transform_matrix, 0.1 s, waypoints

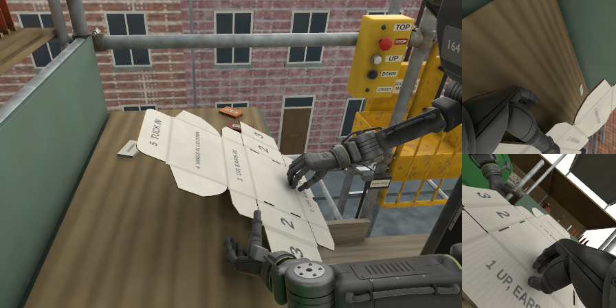R 355 -130 22, 57 7 -82, 81 10 57, 14, tips 13 26 105, 18 52 105, 3 52 106, -11 54 102, -23 55 92. L 529 74 93, 1 -100 8, -57 6 82, 76, tips 12 5 105, 18 -84 105, 3 -83 105, -10 -84 102, -24 -84 88. Base. Camera 605 507 559, -10 -83 -56, -99 11 1
right matrix: -0.123 0.813 0.570 0.355 0.992 0.102 0.068 -0.130 -0.003 0.574 -0.819 0.022; gripper: 0.014; thumb: 0.013 0.026 0.105; index: 0.018 0.052 0.105; middle: 0.003 0.052 0.106; ring: -0.011 0.054 0.102; little: -0.023 0.055 0.092
left matrix: 0.823 -0.567 0.013 0.529 0.056 0.058 -0.997 0.074 0.565 0.821 0.079 0.093; gripper: 0.076; thumb: 0.012 0.005 0.105; index: 0.018 -0.084 0.105; middle: 0.003 -0.083 0.105; ring: -0.010 -0.084 0.102; little: -0.024 -0.084 0.088
base: 0.000 0.000 0.000

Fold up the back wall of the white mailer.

right matrix: -0.122 0.813 0.569 0.355 0.992 0.102 0.068 -0.130 -0.003 0.573 -0.820 0.021; gripper: 0.017; thumb: 0.013 0.023 0.105; index: 0.017 0.052 0.106
left matrix: 0.824 -0.555 -0.109 0.534 -0.046 0.127 -0.991 0.059 0.564 0.822 0.079 0.093; index: 0.018 -0.083 0.105; ring: -0.010 -0.085 0.102
